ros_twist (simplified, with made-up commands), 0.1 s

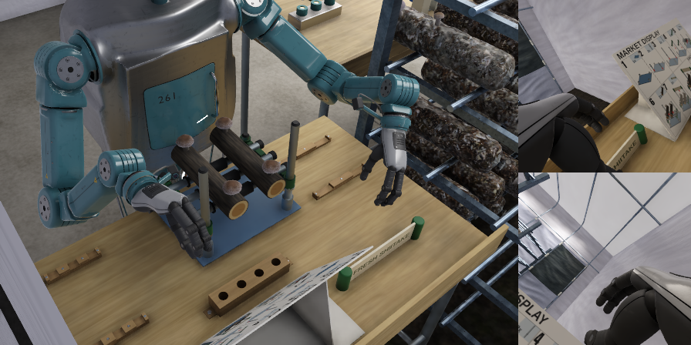R 585 -255 334, 82 0 -57, 57 0 82, 35, tips 15 22 124, 24 72 125, 6 72 126. L 591 206 196, -6 -37 -93, -92 37 -9, 72, tips 15 -3 124, 24 -90 125, 6 -90 126. Base. Camera 1066 -538 1066, -54 46 -70, 62 78 3

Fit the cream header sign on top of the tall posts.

right_twist: {linear: {x: 0.000, y: 0.000, z: 0.000}, angular: {x: 0.00, y: 0.00, z: 0.00}}
right_gripper: {position: 0.035}
right_thumb: {thumb_x: 0.000, thumb_y: 0.000, thumb_z: 0.000}
right_index: {index_x: 0.000, index_y: 0.000, index_z: 0.000}
right_middle: {middle_x: 0.000, middle_y: 0.000, middle_z: 0.000}
left_twist: {linear: {x: 0.160, y: 0.069, z: -0.142}, angular: {x: 0.13, y: 0.16, z: 0.74}}
left_gripper: {position: 0.073}
left_thumb: {thumb_x: 0.000, thumb_y: 0.000, thumb_z: 0.000}
left_index: {index_x: 0.000, index_y: 0.000, index_z: 0.000}
left_middle: {middle_x: 0.000, middle_y: 0.000, middle_z: 0.000}
cmd_vel: {linear: {x: 0.000, y: 0.000}, angular: {z: 0.00}}
